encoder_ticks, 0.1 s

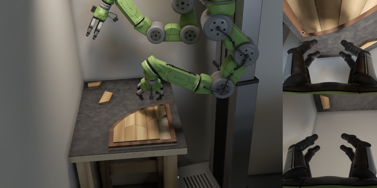R joints 19 -12 91 66 123 150 23, 532 -332 330, 51 -10 -85, 19 98 0, 60, tips 18 -38 147, 18 38 147, -18 38 147, -18 -38 147. L joints -16 -44 60 98 82 -132 -118, 317 -8 89, -4 -54 -84, 97 -22 9, 61, tips 19 36 147, 18 -40 146, -18 -36 146, -18 36 147. Torso joints 741. Base. Camera 636 1415 910, -17 -86 -49, -97 23 -6
2263,1909,3083,2800,3449,3753,2314,60,18,-38,147,18,38,147,-18,38,147,-18,-38,147,1867,1547,2735,3167,2977,542,706,61,19,36,147,18,-40,146,-18,-36,146,-18,36,147,741,0,0,2048

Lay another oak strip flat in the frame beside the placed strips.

2264,1909,3082,2800,3449,3753,2313,61,18,-38,147,18,38,147,-18,38,147,-18,-38,147,1805,1717,2724,3003,2961,562,722,60,19,38,147,18,-39,146,-18,-38,146,-18,37,147,741,0,0,2048
